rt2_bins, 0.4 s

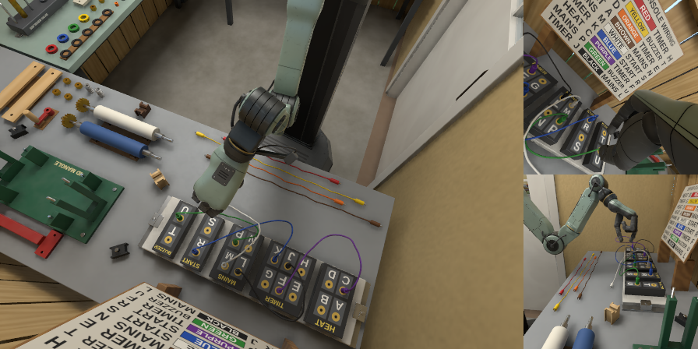R 656 64 226, 5 -27 -96, 100 2 5, 11, tips 19 35 149, 20 78 150, 8 52 89, -14 48 80. Base. Camera 789 249 852, -36 -19 -91, -50 86 2

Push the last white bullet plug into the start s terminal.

0 92 111 95 71 127 139 229 128 128 128 128 128 128 128 128 128 128 128 128 128 128 128
